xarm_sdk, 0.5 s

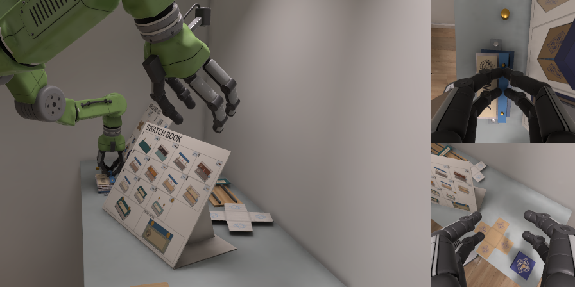R 553 -199 400, 33 52 -79, 84 -54 0, 63, tips 18 -40 147, 18 40 147, -18 40 147, -18 -40 147. L 153 546 55, -11 23 -97, 91 41 0, 0, tips 18 6 146, 18 -7 146, -18 -9 147, -18 10 147. Base. Camera 620 -830 496, -7 97 -22, 100 8 6
right.set_servo_cartesian([553.1, -199.3, 399.8, -179.8, -37.6, 57.3])
right.set_gripper_position(427)
right.move_thumb(18.4, -39.7, 146.5)
right.move_index(18.4, 39.6, 146.8)
right.move_middle(-18.4, 39.7, 146.6)
right.move_ring(-18.4, -39.9, 146.7)
left.set_servo_cartesian([153.0, 546.4, 55.2, -179.9, -14.5, 114.4])
left.set_gripper_position(0)
left.move_thumb(18.4, 5.5, 146.1)
left.move_index(18.4, -7.4, 146.1)
left.move_middle(-18.4, -9.4, 146.9)
left.move_ring(-18.4, 9.6, 146.5)
base.move(0.0, 0.0, 0.0)

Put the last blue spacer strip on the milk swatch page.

right.set_servo_cartesian([552.9, -199.6, 399.9, -179.8, -37.6, 57.3])
right.set_gripper_position(432)
right.move_thumb(18.4, -39.9, 146.5)
right.move_index(18.4, 40.4, 146.7)
right.move_middle(-18.4, 39.3, 146.2)
right.move_ring(-18.4, -39.3, 146.9)
left.set_servo_cartesian([152.4, 546.5, 50.8, -179.9, -14.5, 114.4])
left.set_gripper_position(145)
left.move_thumb(18.4, 20.4, 146.1)
left.move_index(18.4, -19.8, 146.2)
left.move_middle(-18.4, -18.5, 145.8)
left.move_ring(-18.4, 18.7, 146.4)
base.move(-0.1, 0.0, 0.0)
